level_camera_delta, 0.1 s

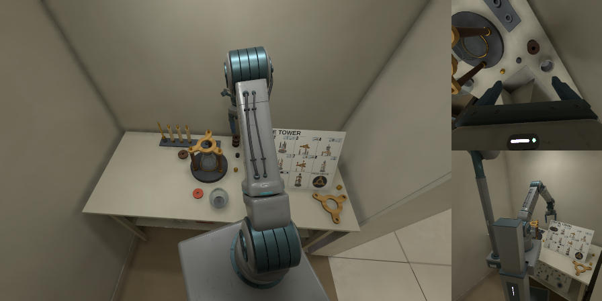R 73 649 676, 12 99 -9, 60 0 80, 106. Base. Head -19 52. Camera 861, 0 79 62, 100 0 0

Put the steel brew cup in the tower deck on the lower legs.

R540523522504509505500 B500500500
